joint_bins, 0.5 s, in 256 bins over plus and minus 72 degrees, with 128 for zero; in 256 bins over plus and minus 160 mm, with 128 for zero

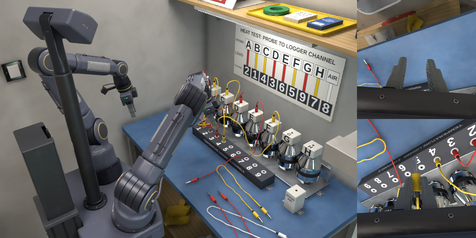R joints -25 56 18 66 -50 72 82, 570 46 213, 27 -14 -95, 46 89 0, 13. L joints 43 -21 29 127 -2 59 -41, 287 272 262, 16 -8 -98, 44 90 -1, 31. Torso joints 513. Base. Camera -215 -931 1030, 44 72 -54, 83 -55 -5

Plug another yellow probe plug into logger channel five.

124 122 110 153 84 87 140 0 128 128 128 128 128 128 128 73 128 128 128 128
